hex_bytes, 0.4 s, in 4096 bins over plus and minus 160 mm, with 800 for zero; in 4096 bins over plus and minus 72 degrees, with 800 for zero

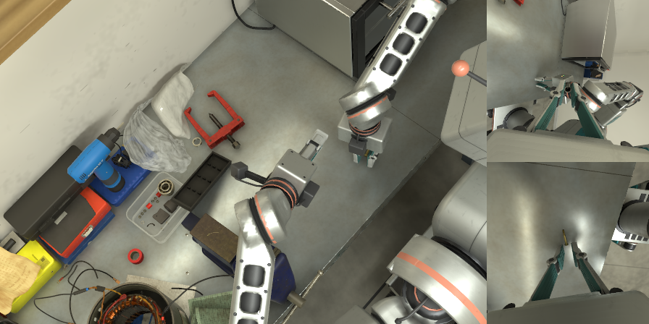R 39 1369 599, -1 100 1, 90 1 -43, 19. L -56 1128 531, 33 56 76, 47 -80 38, 15. Camera 1387, -16 90 40, 99 17 0

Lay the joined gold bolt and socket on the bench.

80C7F27F37FF7FC801FFF800800800800800800FFE
